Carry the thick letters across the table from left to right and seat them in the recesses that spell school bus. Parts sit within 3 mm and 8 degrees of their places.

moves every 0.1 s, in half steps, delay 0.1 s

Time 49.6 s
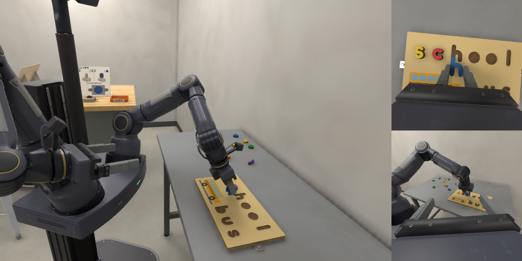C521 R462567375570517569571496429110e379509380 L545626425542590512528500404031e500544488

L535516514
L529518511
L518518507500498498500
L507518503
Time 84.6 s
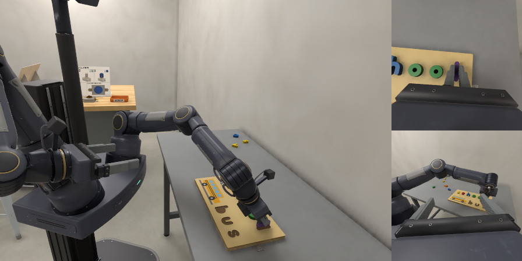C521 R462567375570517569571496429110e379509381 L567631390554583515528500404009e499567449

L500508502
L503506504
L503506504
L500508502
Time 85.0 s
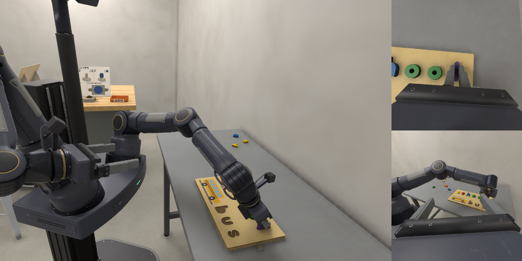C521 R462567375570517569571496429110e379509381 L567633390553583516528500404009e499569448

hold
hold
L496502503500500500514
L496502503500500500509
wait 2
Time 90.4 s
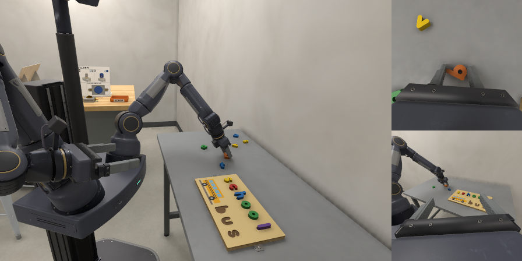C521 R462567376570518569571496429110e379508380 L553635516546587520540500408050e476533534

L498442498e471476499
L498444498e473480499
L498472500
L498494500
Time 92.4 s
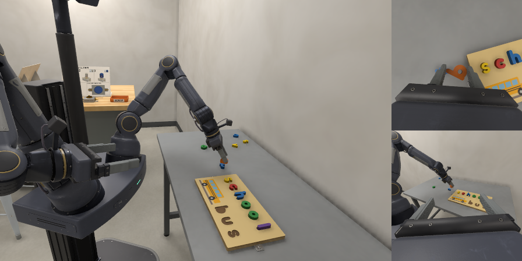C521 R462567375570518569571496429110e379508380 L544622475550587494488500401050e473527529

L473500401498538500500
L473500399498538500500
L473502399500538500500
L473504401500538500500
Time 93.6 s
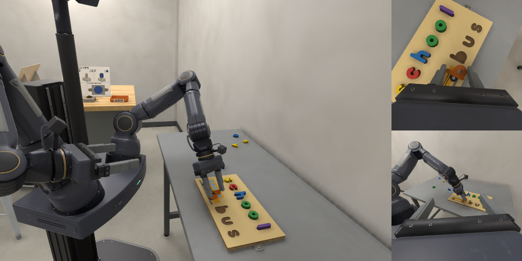C521 R462567375570518569571496429110e379509381 L528626417531587461422500437050e496541510

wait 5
L498498502
hold
hold
hold
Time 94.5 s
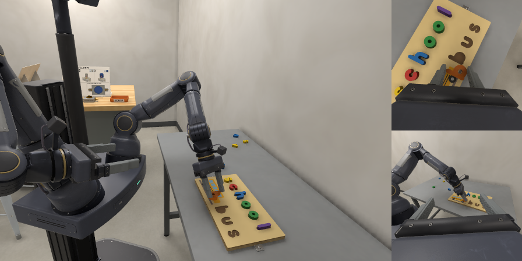C521 R462567375570517569571496429110e379509380 L528626416531587461422500438050e497542509

L508500490
L518504476
L525510469
L525514471
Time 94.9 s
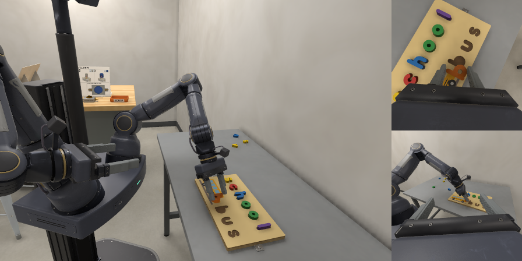C521 R462567375570518569571496429110e379509380 L532627412531587461421500438050e500545505

L516516479
L510518486
L503516495
L502514500
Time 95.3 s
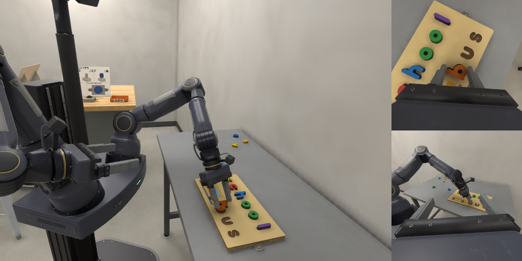C521 R462567375570518569571496429110e379509381 L535631408531587461422500438050e502548501

L500510500
L502506498
L500506498
L498508500
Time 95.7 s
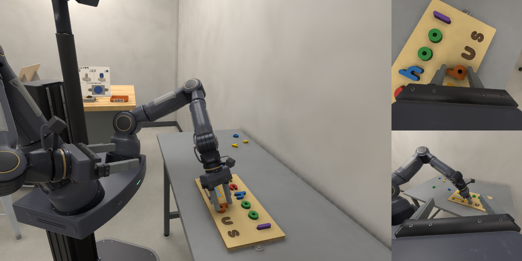C521 R462567375570517569571496429110e379509381 L535633408531587461422500438050e503549501

hold
hold
L496502503500500500514
L496502503500500500509
hold
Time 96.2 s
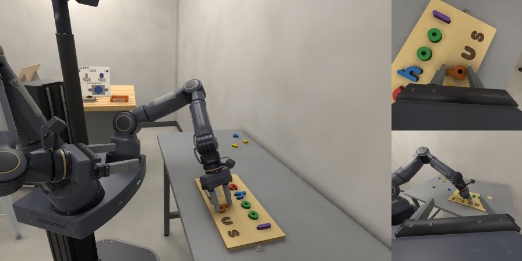C521 R462567375570517569571496429110e379509380 L535634408531587461422500438050e503550500

hold
L499486506
L503462516e490486522
L507450539500494500503e481478540
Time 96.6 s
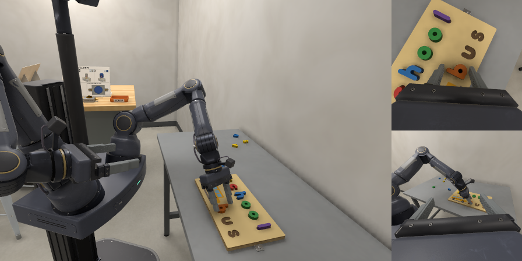C521 R462567375570517569571496429110e379509381 L535631409531587461422500438059e502548502

L514454573500486500500
L520466594500482500500
L521474602500480500500
L521482602500478500500
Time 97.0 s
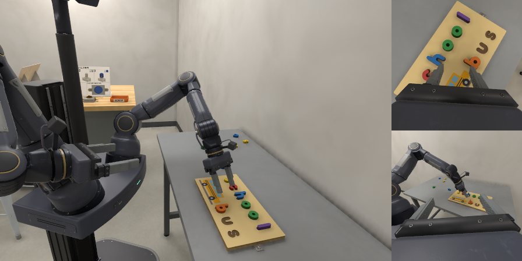C521 R462567375570517569571496429110e379509380 L539623425535587464429500430062e496543513

L522488604500478500500
L520492606500480500500
L522492606500480500500
L522494606500478500500e456486549
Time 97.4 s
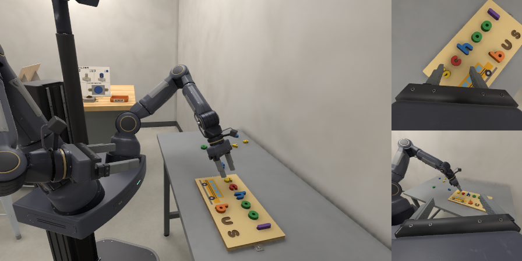C521 R462567375570517569571496429110e379509380 L544621448540587470441500420062e486537525

L522494604500478500500e459490542
L520496608502478500500e456490539
L520496608502480500500e458490534
L520496604500480500500
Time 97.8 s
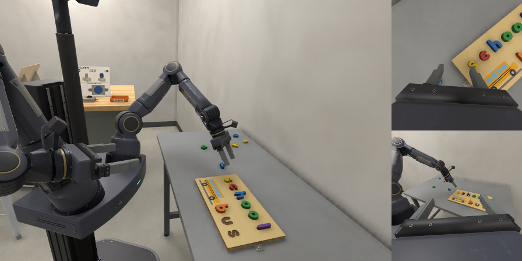C521 R462567375570518569571496429110e379509380 L548620471545587477454500411062e476534535

L522498604500478500500
L520500608500478500500
L520498606500480500500
L520498604502480500500
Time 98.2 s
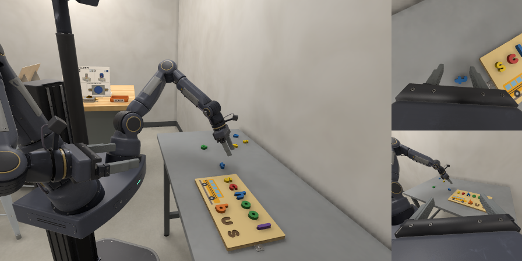C521 R462567376570518569571496429110e379508380 L554620497548587485471499404062e467533542

L520500604502478500500
L520500606500478500500
L520502606500478500500
L520502606500478500500
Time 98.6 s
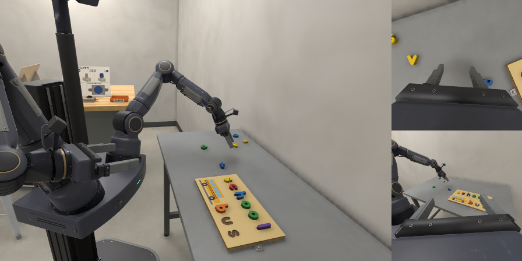C521 R462567376570518569571496429110e379508380 L559620520549587493487500401062e463535547

L520502606502478500500
L520504606502480500500
L520506606500478500500
L518506605500478498500
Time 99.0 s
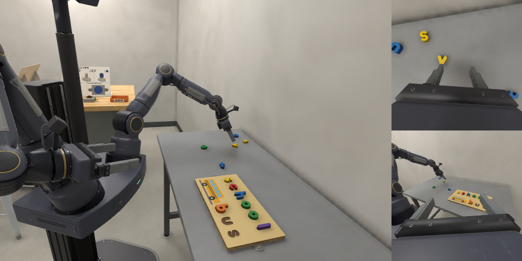C521 R462567376570518569571496429110e379508380 L563621540549587500500500400062e462538550

L518504608502478498500
L520504604502480500500
L519506602500480500500
L518508605500478500500
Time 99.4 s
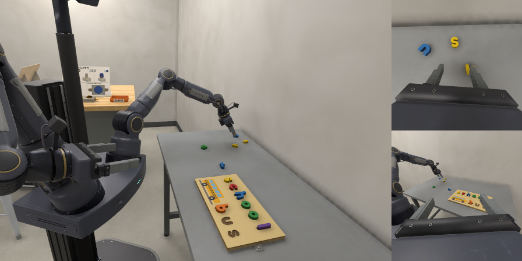C521 R462567376570518569571496429110e379508380 L567623563549587508516500401062e464545554

L517508601502478500500
L516506586502482500500
L513502567502486498500
L507500546502490498500
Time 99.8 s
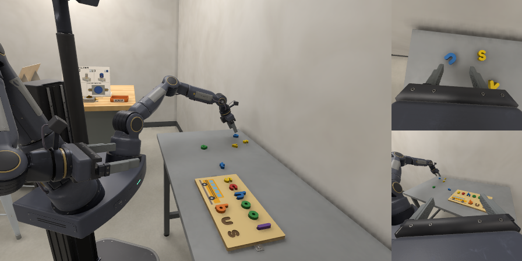C521 R462567376570518569571496429110e379508380 L571625584547587515530500405062e469555557

hold
L498498502
hold
L498498498500500500500
hold
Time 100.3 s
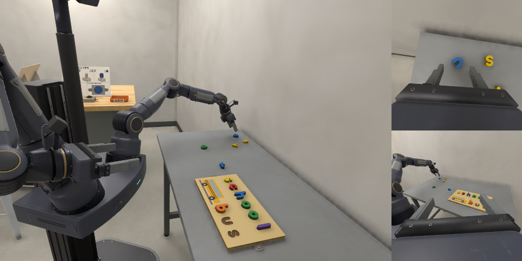C521 R462567376570518569571496429110e379508380 L572626588547587517533500406062e470557558

L504504499
L515518503
L522530506
L523536506
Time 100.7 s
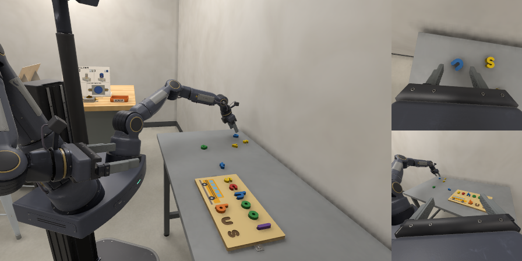C521 R462567376570518569571496429110e379508380 L574629589547587516533500406062e472560558

L520534506
L515526503
L507514503502500500460
L502506502500500500460
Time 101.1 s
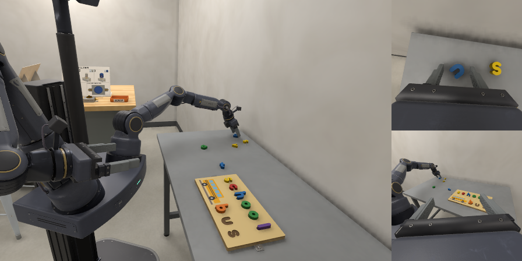C521 R462567376570518569571496429110e379508380 L578636590547587517533500406062e478568557

L500500500500500500460
L500498498500500500460
L500496498500500500460
L498496498500500498490
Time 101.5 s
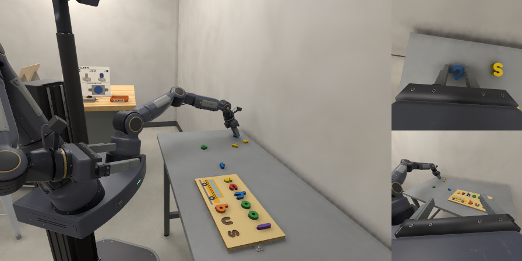C521 R462567376570518569571496429110e379508380 L579636590547587517533500406036e478569556

L498498498500500498490
L496498501500500500490
L498490498
L498476498
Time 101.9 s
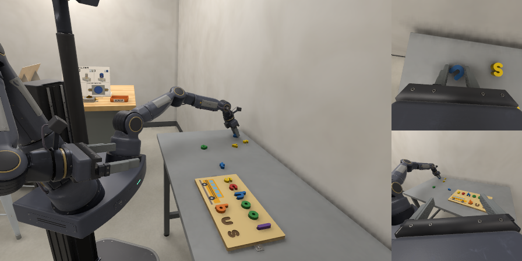C521 R462567376570518569571496429110e379508380 L578636590547587516533500406036e478569556

L498458498
L498438498
L498444498
L498472498
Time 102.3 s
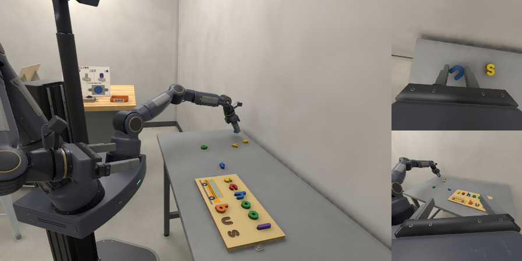C521 R462567376570518569571496429110e379508380 L578626590547587516533500406036e477564555

hold
L498498500
hold
L495496485500506500500
L492496459500514500500
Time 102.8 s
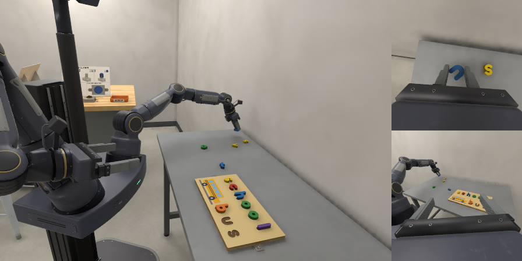C521 R462567376570518569571496429110e379508380 L579625590547587516533500405036e477563556

L487492433500522500500
L483490412500530500500
L479492402500534500500
L480492396500538500500
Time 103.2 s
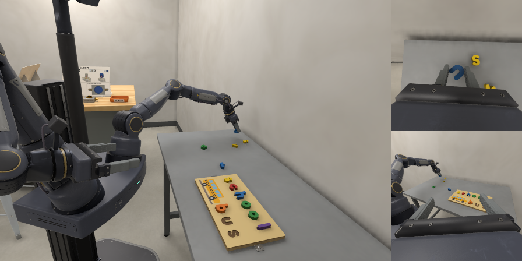C521 R462567376570518569571496429110e379508380 L577624577549587509518500402036e472558557

L480492394498538500500
L480492394498538500500
L478494396500538500500
L478492396500536500500
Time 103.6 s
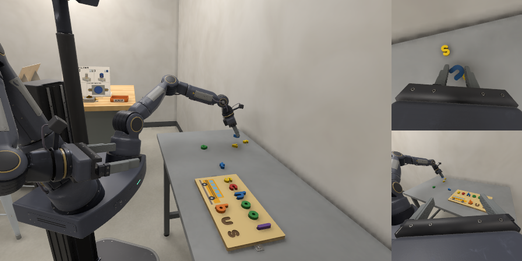C521 R462567376570518569571496429110e379508380 L572623552549587494487500401036e467552557

L478494394498536500500
L478494396498536500500
L479496398498538500500
L478496396500538500500
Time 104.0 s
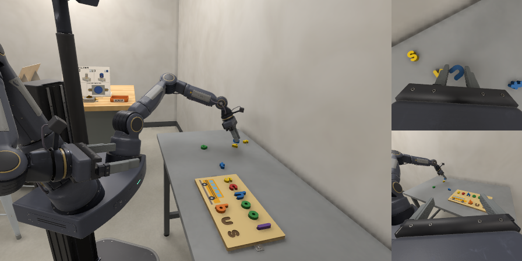C521 R462567376570518569571496429110e379508380 L568622532546587482463500407036e467551557

L479496398500536500500
L477496399500536500500
L477498399498536500500
L477500399498536500500
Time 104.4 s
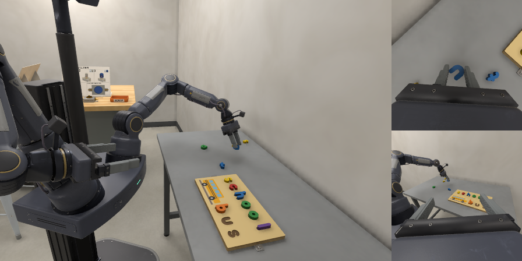C521 R462567376570518569571496429110e379508380 L563622507538587469436500423036e471553555

L476498395500538500500
L476498397500536500500
L477500399500536500500
L475500401500536500500
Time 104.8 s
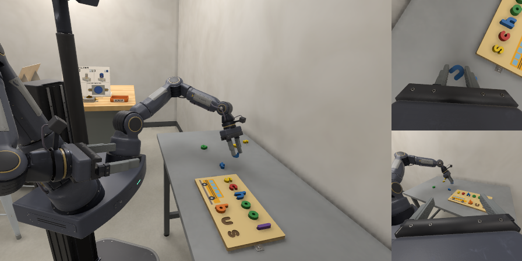C521 R462567376570518569571496429110e379508380 L559622487530587460420500440036e477555551

L474500397498538500500
L475500399498536500500
L475500401500536500500
L475502401500536498500
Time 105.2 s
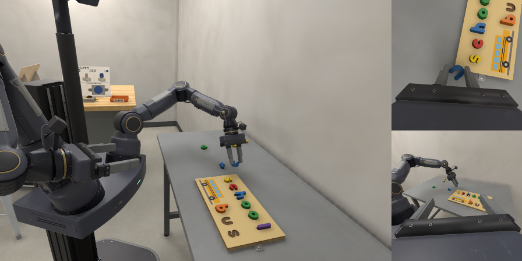C521 R462567376570518569571496429110e379508380 L555622466517587453407499465036e487559545

L476502403500536498500
L475504401500536500500
L475504401500536500500
L476504403500536500500
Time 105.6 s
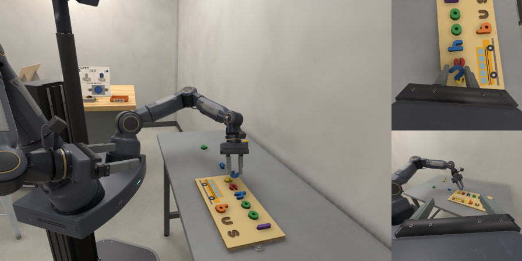C521 R462567375570518569571496429110e379508380 L549624441502587450400500495036e500566530

L476502403500536500500
L476504405498536498500
L476506405498536498500
L477504409500534500500
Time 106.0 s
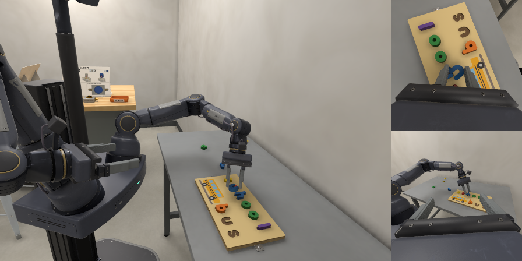C521 R462567375570518569571496429110e379508380 L545625422490587451402500520036e507570516

L478504419500530500500
L482504436500524498500
L488502459500516498500
L495500485500506500500
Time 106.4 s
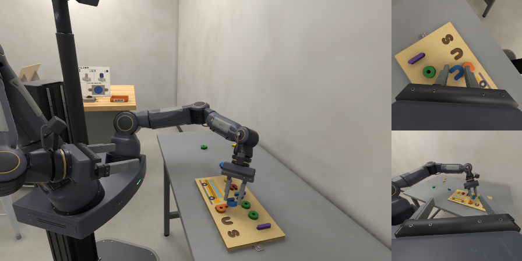C521 R462567375570518569571496429110e379508380 L540626405479587454409500541036e511574498

L498498498
hold
hold
hold
L493500487
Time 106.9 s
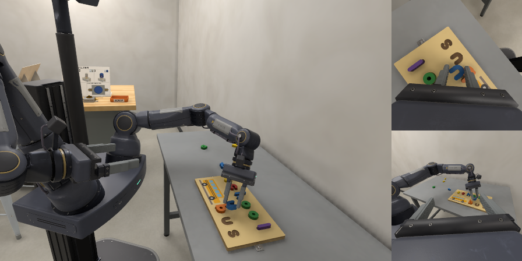C521 R462567375570517569571496429110e379508380 L540626403478587455410500544036e512575496

L487504474
L481510465
L482514467
L487518474
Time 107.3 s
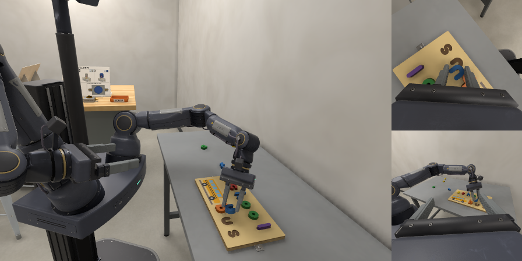C521 R462567375570517569571496429110e379508380 L538627398478587455410500544036e512575492

L493520485
L495518495
L496514499
L498508498
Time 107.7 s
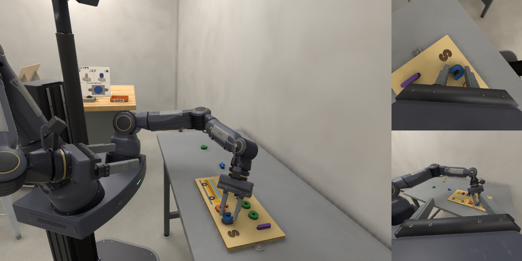C521 R462567375570517569571496429110e379508380 L536632394478587455410500544036e512578489

L498506498
L498506500
L498506502
L498504502
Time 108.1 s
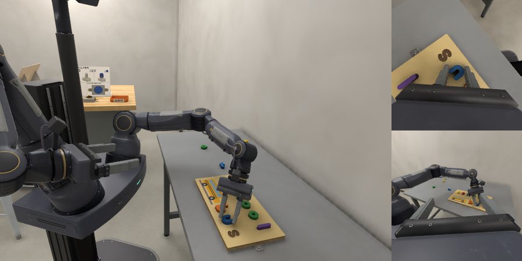C521 R462567375570517569571496429110e379508380 L536634393478587455410500544036e512579489

hold
hold
L498502502500500500515
L498502502500500500508
hold
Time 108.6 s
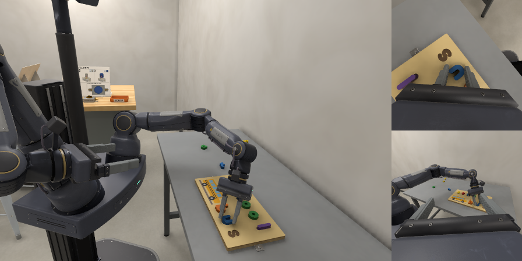C521 R462567375570517569571496429110e379508380 L536634393478587455410500544037e512579489

hold
L499486506
L503462514500498500500
L507452527500490500514
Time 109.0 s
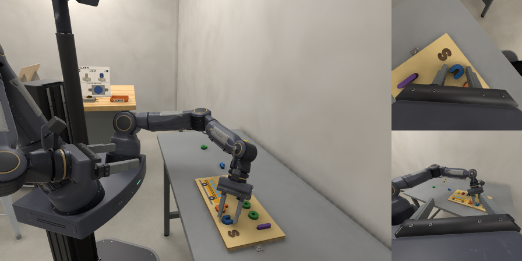C521 R462567375570517569571496429110e379508380 L536633394478587455410500544044e512579489

L514458542500476500500
L520472553498466500500
L521480559498462500500
L522484561500462500500
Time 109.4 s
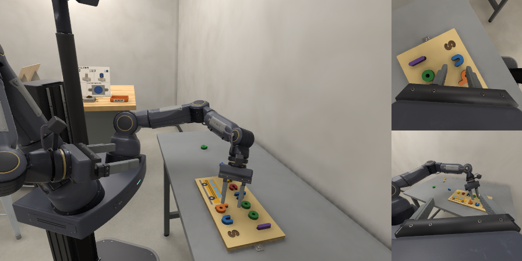C521 R462567375570517569571496429110e379508380 L540624405489586451402500522054e510570503

L522486561500464500500
L522490561498464500500
L522492563498462500500
L522492563500462500500
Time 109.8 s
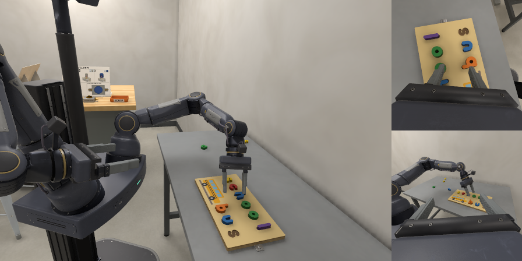C521 R462567375570517569571496429110e379508380 L545622418503586449400500494058e505564516

L522492565500462500500
L522494563500464500500
L522494565500464500500
L522494563500464500500
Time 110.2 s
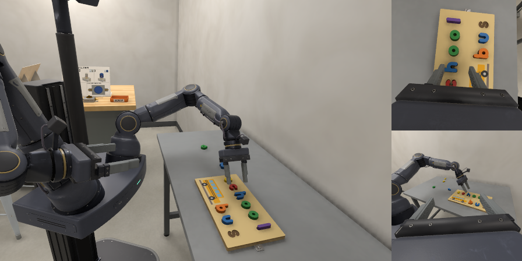C521 R462567375570517569571496429110e379508380 L550621432517586452406500466058e499557525

L521496565498462500500
L521498565498462498500
L522496565500464498500
L520496563500464500500
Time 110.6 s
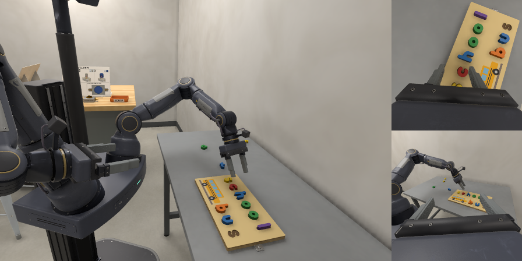C521 R462567376570518569571496429110e379508380 L555621446531585458419500441058e492549531

L520496563500462500500
L521498567500462500500
L521498567500464500500
L521498567500462498500
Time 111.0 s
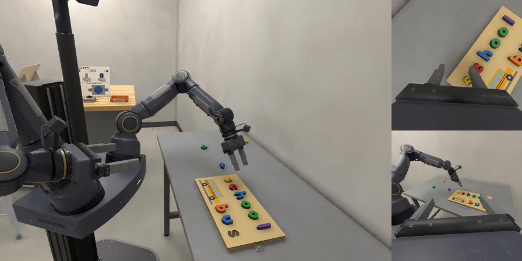C521 R462567375570518569571496429110e379508380 L560620461541585468439499421058e486543533

L521498565502462498500
L519498566502464500500
L519498566500464500500
L519500568500462498500
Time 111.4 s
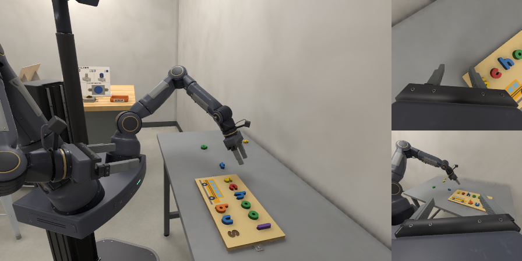C521 R462567375570518569571496429110e379508380 L564620473548585479460500408058e483539533

L519498566500464498500
L519498566500464500500
L519500570502462500500
L517500568502462498500
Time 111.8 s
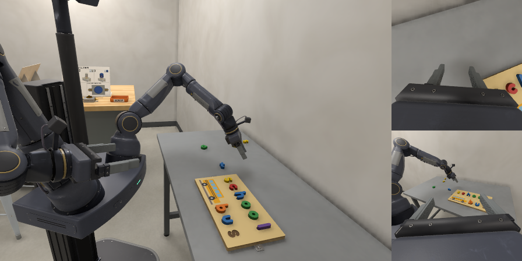C521 R462567375570518569571496429110e379508380 L569621488553585493487500401058e480535532

L517500566500462498500
L517500568500462498500
L517500568502462500500
L515500568502462500500
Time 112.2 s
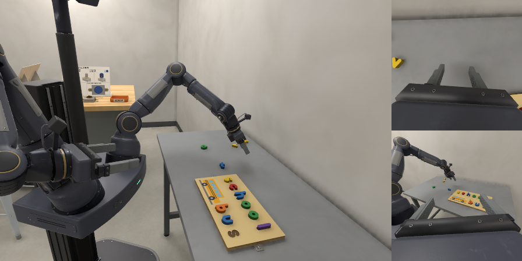C521 R462567376570518569571496429110e379508380 L573621503553584508515500401058e480534530

L515502566500462500500
L515504566500462498500
L515502566502464498500
L515502566502464500500e516520501
